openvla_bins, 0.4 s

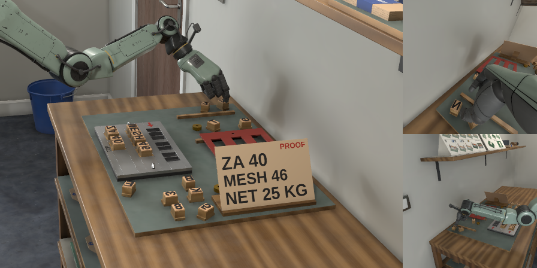R 54 -125 2109, 34 71 61, 59 35 -73, 30, tips 19 22 148, 20 90 150, 8 53 89, -13 48 80. Base. Camera 819, 5 -91 -41

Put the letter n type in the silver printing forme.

138 126 149 132 145 130 67 128 128 128 128 128 128 128 128 128 128 128 128 128 128 128
